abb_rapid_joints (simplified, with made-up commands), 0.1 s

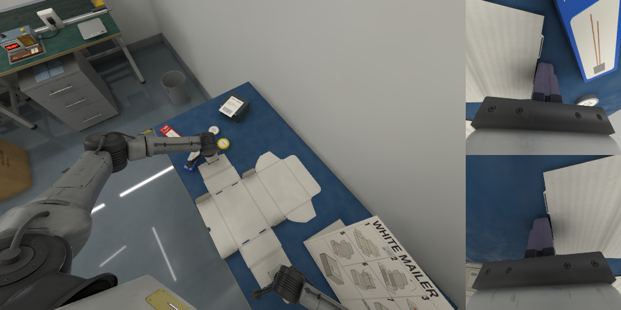R joints 30 43 -99 120 30 -82 121, 183 -183 13, -8 -12 -99, 52 84 -15, 0. L joints 42 43 -78 83 48 -67 16, 484 306 13, 7 12 -99, 51 85 14, 0. Torso joints 493. Base. Camera 213 29 820, 37 21 -90, 48 -88 0
T_ROB_R: MoveAbsJ [30.1,43.3,-98.5,120.2,29.5,-82.3,120.6], v10, fine, tool0;
T_ROB_R: g_MoveTo 0.0;
T_ROB_L: MoveAbsJ [42.1,42.6,-77.8,82.6,48.3,-67.3,15.7], v10, fine, tool0;
T_ROB_L: g_MoveTo 0.0;
Set_torso [493.1];
Set_base [0.0,0.0,0.0];

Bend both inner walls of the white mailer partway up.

T_ROB_R: MoveAbsJ [30.5,42.0,-97.9,119.7,30.1,-82.9,120.5], v80, fine, tool0;
T_ROB_R: g_MoveTo 0.3;
T_ROB_L: MoveAbsJ [41.8,42.6,-77.9,84.0,47.8,-68.0,17.0], v80, fine, tool0;
Set_base [0.1,0.0,0.0];
